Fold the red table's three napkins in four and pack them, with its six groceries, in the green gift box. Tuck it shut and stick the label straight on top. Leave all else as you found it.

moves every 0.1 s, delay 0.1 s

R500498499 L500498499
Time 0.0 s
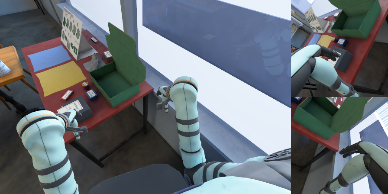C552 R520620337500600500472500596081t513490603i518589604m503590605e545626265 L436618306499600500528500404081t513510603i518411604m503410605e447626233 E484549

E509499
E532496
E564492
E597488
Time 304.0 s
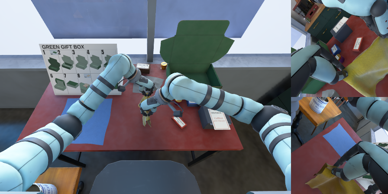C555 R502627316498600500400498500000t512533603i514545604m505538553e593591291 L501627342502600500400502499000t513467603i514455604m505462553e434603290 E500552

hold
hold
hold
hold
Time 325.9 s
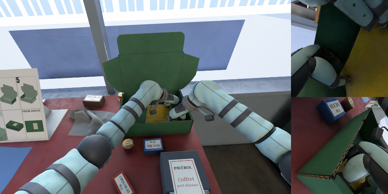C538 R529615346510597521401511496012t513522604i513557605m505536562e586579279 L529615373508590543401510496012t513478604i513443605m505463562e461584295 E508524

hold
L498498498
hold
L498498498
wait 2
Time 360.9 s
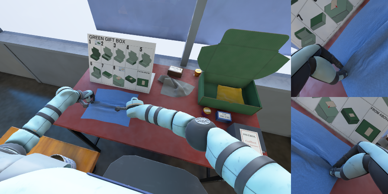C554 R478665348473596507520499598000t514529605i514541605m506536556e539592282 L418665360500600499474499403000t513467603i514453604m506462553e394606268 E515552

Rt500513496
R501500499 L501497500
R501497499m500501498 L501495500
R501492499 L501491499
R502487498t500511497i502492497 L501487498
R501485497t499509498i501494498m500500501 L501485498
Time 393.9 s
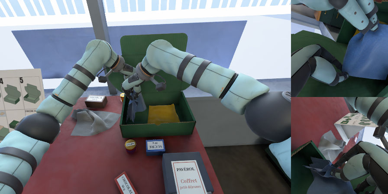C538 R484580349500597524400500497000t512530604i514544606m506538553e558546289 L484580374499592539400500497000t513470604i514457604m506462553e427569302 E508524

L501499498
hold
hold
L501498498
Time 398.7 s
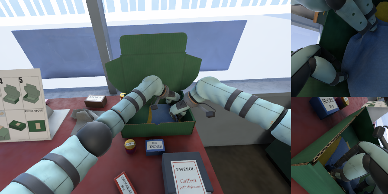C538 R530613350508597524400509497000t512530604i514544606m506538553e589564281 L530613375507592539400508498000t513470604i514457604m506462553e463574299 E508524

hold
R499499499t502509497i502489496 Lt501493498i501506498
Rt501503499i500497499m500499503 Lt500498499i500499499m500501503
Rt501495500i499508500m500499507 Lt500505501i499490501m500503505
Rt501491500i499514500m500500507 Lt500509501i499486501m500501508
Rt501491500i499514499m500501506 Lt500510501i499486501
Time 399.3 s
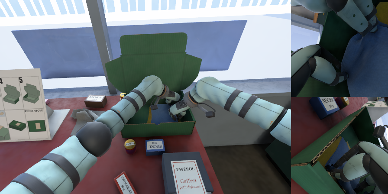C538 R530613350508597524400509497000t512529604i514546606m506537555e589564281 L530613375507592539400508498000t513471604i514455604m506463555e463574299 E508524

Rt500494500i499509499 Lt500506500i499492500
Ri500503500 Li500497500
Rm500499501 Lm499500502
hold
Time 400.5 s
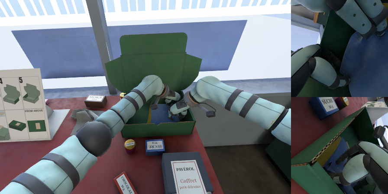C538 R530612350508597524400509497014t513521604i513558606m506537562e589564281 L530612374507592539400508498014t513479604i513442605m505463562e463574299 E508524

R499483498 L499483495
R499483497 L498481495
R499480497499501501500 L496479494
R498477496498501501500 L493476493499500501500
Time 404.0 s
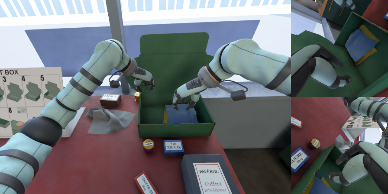C538 R528577330499599514400499506014t513521604i513558606m506537562e601545274 L496577359499595531401502489014t513479604i513442605m505463562e427571302 E508524

R501499499 B492559526
B493554524
B494546520
B495536516
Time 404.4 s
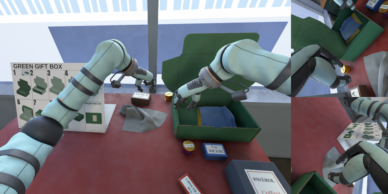C538 R529577330500599514400499506014t513521604i513558606m506537562e604545273 L498577359499595531401503489014t513479604i513442605m505463562e429571302 E508524

B497523510
B499510504
hold
hold
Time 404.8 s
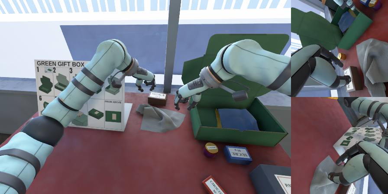C538 R530577330500599514400499506014t513521604i513558606m506537562e605545273 L498577359500595531401503489014t513479604i513442605m505463562e431571302 E508524

hold
hold
hold
hold
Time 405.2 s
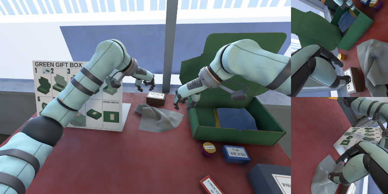C538 R529577330499599514400499506014t513521604i513558606m506537562e602545274 L497577359499595531401502489014t513479604i513442605m505463562e428571302 E508524

hold
hold
hold
E499501
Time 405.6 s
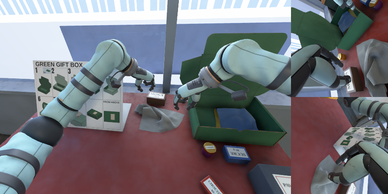C538 R529577330500599514400499506014t513521604i513558606m506537562e603545274 L497577359499595531401502489014t513479604i513442605m505463562e428571302 E508524

E487510
E472521
E465526
E473520
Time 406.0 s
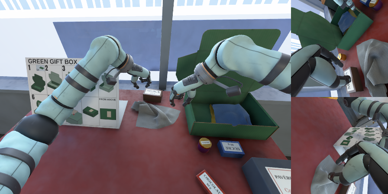C540 R524576331499599514400499501014t513521604i513558606m506537562e601544278 L491576359498595531401503485014t513479604i513442605m505463562e425570299 E505526

hold
hold
hold
hold
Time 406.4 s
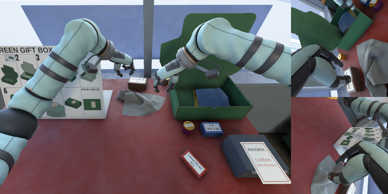C544 R515575334498599514400499492014t513521604i513558606m506537562e596543288 L480575358495595530403503476014t513479604i513442605m505463562e419569293 E500530

hold
hold
R500499501500502500500t500497500i500503500 L498499498499497499500t500504500i500496500
R500500505499505500500t500494500i500506500 L497501497497493497500t500506500i500494500
R500500508499507500500 L495502496495490495500
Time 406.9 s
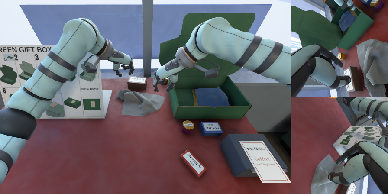C544 R515575335498599513400499494015t513520604i513559606m506537562e595543288 L479575358495596529404503472016t513481604i513441605m505463562e418569292 E500530

R500501510498509500500 L494503495494487495500
R500502511498510501500 L494504495493486494500
R500503511498510501500 L494504495493486494500
R501503511498510500500 L495505495493486494500
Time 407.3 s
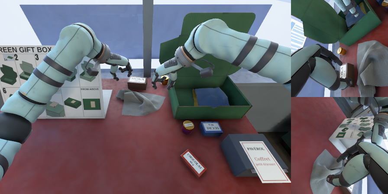C544 R515577340499599510400498508022t513516604i513564606m506537562e594543289 L477578356499598519412508454022t513485604i513437605m505463563e415571291 E500530

R501503511499510500500 L495505496493485494500
R501504510499510500500 L495505496493485494500
R500505509498510500500 L496506495493486494500
R500505510498510501500 L497506495493486494500
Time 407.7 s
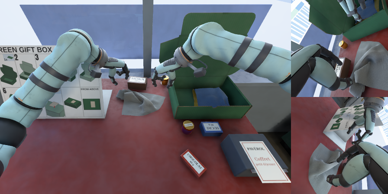C544 R515579345500600507403499523023t513516604i513564606m506537562e593543290 L475581354505600509425509434022t513485604i513436605m505463563e411573289 E500530

R500505510499510501500 L497506496493486494500
R501506509499510500500 L497506496493486494500
R501506509498510500500 L498507495493486494500
R501506508498510500500 L498507496493486494500
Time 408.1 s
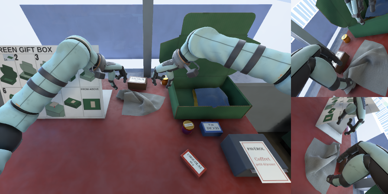C544 R516582349500600504408499538023t513516604i513564606m506537562e591543290 L474584353513599500442507419022t513485604i513436605m505463563e409575287 E500530

R500506508499510500500 L498507496494486494500
R500507508499510501500 L498508496493486495500
R501507507498510501500 L498508496493485495500e501508497
R501507507498510500500 L499507496496485495500
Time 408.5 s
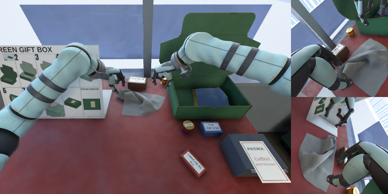C544 R516586354500600501415499552023t513516604i513564606m506537562e589544291 L473588351522597493462502407022t513485604i513436605m505463563e407577285 E500530

R501507507499510500500 L500508496498485495500
R500508506500510500500 L501508495499484495500
R500509505501510500500 L501509495500483496500
R500510506501510500500 L502510496500483497500
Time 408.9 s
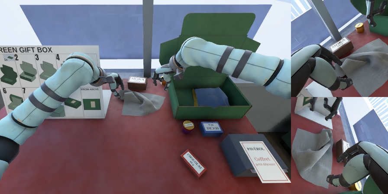C544 R516590357500600499424500564023t513516604i513564606m506537562e588544292 L473593350531595497486501401022t513485604i513436605m505463563e406581283 E500530

R501511506500510500500 L503510496500484497500
R501511506500510500500e493500503 L503510495500484496500
R500512505500510500500 L503510495501483496500
R500512505500510499500 L504511496501483497500
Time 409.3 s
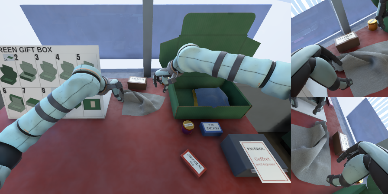C544 R516596360500600499434500575023t513516604i513564606m506537562e586544293 L474598349536593506511502401022t513485604i513436605m505463563e406585281 E500530

R500513505500510499500 L505512496500484497500
R501514505501511500500 L506512496500484497500
R501514504501510500500 L506512496500483496500
R500514503500510500500 L507512496500483496500
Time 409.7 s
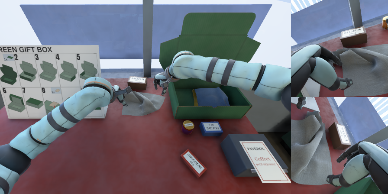C544 R516602363500600499447501585023t513516604i513564606m506537562e583545294 L477603348538591516536501407022t513485604i513436605m505463563e410591280 E500530

R500514503500510500500 L507512496500484497500
R500511503500508500500 L505510496501487498500
R500508502500505500500 L504507497501491498500
R500504500500503500500 L502503498500495499500
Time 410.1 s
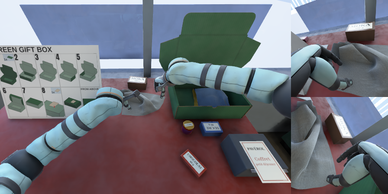C545 R516608365500600499459501591023t513516604i513564606m506537562e580548295 L479609347538589525555500417022t513485604i513436605m505463563e416597279 E500530

hold
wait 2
L500498499
Le495491505
L501498499e486477511
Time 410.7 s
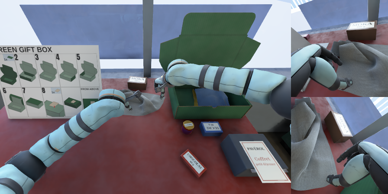C544 R516609365500600499460501592023t513516604i513564606m506537562e580548295 L480609347538589526558499418022t513485604i513436605m505463563e418598278 E500530

Le483467514
Le484464514
Le487464513
Le493476508
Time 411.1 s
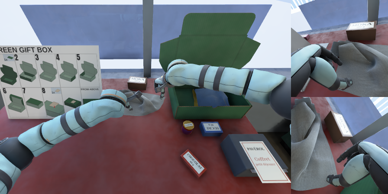C544 R516609365500600499460501592023t513516604i513564606m506537562e580548295 L480609347537589526558500419022t513485604i513436605m505463563e412586283 E500530

hold
hold
L500499499
R500500498 L500501499
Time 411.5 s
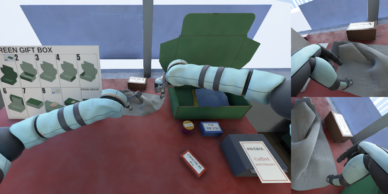C544 R516610365500600499460501592023t513516604i513564606m506537562e580549295 L480609347538589526558499419022t513485604i513436605m505463563e409579285 E500530

R500502498 L499502499
R500504498 L499504500
R500506498501500499500 L499506500
R501506499 L500506500
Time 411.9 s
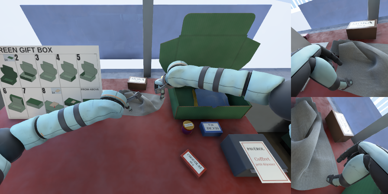C544 R516611365500600499460501592023t513516604i513564606m506537562e579549295 L479611347538589526558499418022t513485604i513436605m505463563e409580285 E500530

R501506499 L500506500
R500506499 L500507499499500500500
R500506499 L500507498
R500504498 L500505499
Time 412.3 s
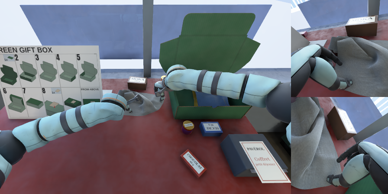C544 R516615365501600500460501592023t513516604i513564606m506537562e579551295 L479615348538589525558499418022t513485604i513436605m505463563e409582284 E500530

R500503498 L500502499
Li499499500
Ri500499500 L500501499
hold
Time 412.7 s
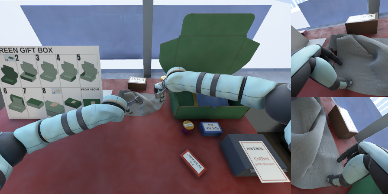C544 R516616365501600500460500592023t513516604i513564606m506537562e579553296 L479616348537589525558499418022t513485604i514436605m505463563e410583284 E500530

hold
Rt500505500i500494500 Lt500495500i499504500
hold
hold
Rt500504500i500494500 L501501499t500497500i499505500
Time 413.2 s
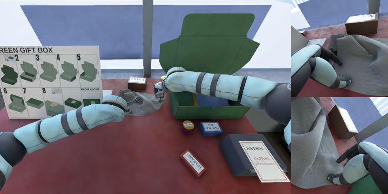C544 R516616366501600500460500592019t513518604i513562606m506537562e579553296 L479616348537589526558499418019t513482604i513437605m505463563e409583284 E500530

Rt500504500i500494500 Lt500497500
Ri500493500
Rt500504500i501493499 Lt500497501i500506500
Rt500504500i501492499 Lt500497500
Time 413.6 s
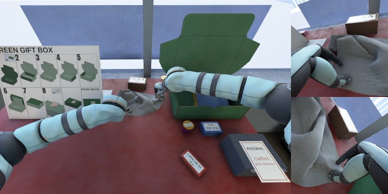C544 R516616366501600500460500592013t513522604i512558606m506537562e579553296 L479616348537589526558499418015t513479604i513438606m505463563e410583284 E500530

Ri501493500 Lt500497500i500507499
Rt500504500 Lt499496500i499508499
Rt500504500i500495500 Li499508499
Rt500504500i501493500 Lt499497500i499506500
